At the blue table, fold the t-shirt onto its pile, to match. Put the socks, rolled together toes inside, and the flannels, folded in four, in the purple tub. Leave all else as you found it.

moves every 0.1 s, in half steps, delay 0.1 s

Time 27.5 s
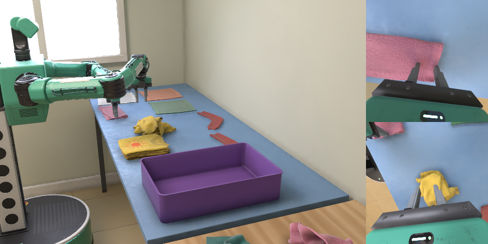C520 R442650742501600500595500532035e422604653 L398682780500600500533500405038e349630860

L500504500
L498504500
L498504500
L498506500
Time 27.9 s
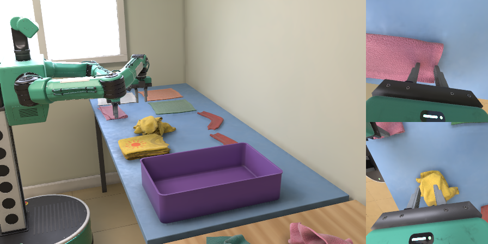C520 R442650742501600500595500532035e422604653 L398683780500600500533500405038e349630860

L498506500
hold
L498504501500500500492
R500498500 L497504503
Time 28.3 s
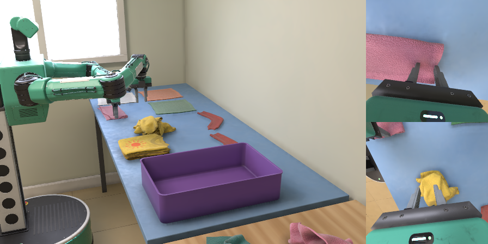C520 R442650742501600500595499532035e422604653 L398684781500600500533500405030e349630860

L495504505500500500493
L494504507
L494504507500500500494
L494504507
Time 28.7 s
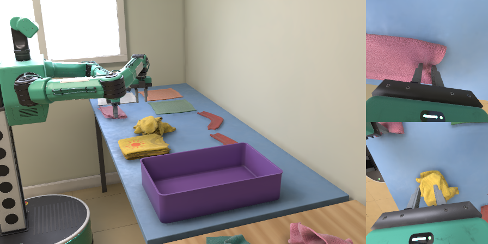C520 R442650742501600500595500532035e422604653 L398684782500600500533500405018e348630860

L496504507500500500493
L496504507
L496504507500500500496
L494504507
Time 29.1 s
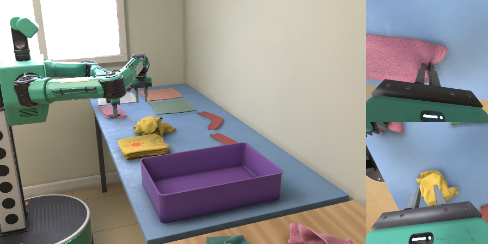C520 R442650742501600500595499532035e422604653 L398684783500600500532500405006e347630861

L494506507
L494504507
hold
L497506503
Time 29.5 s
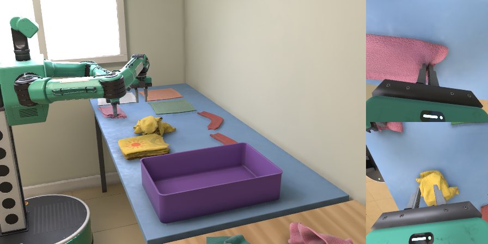C520 R442650742501600500595499532035e422604653 L397684784501600500532500405006e346630862

hold
L498504501
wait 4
L497492503498500500500
L494484507494500499500
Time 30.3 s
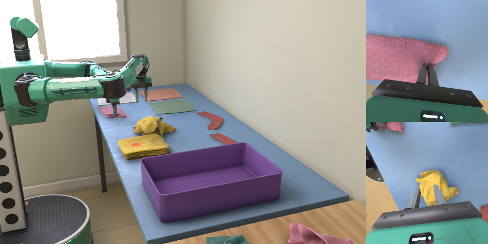C520 R442650742500600500595500532035e422604653 L397683784501600500532500405006e346630863

L494478509492498498500
L493474511492498498500
L493470511492500498500
L492468515492500498500
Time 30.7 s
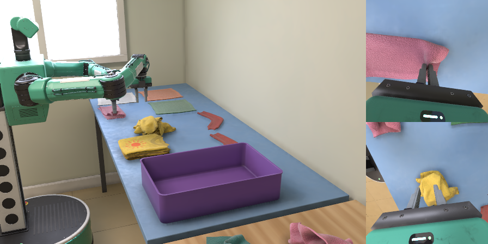C520 R442650742501600500595500532035e422604653 L396678787502600494533493406006e341629866

L492466517490500498500
L489464520491500496500
L488464524489500495500
L487466528489500495500
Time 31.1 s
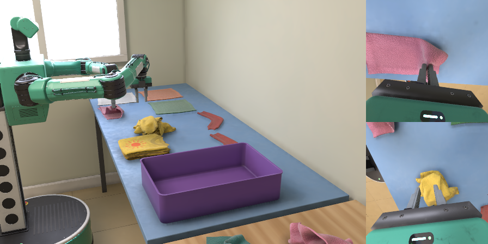C520 R442650742500600500595500532035e422604653 L394671791505599486533485407006e334627872

L484470531488500497500
L484474531488500497500
L489482520492500498500
hold
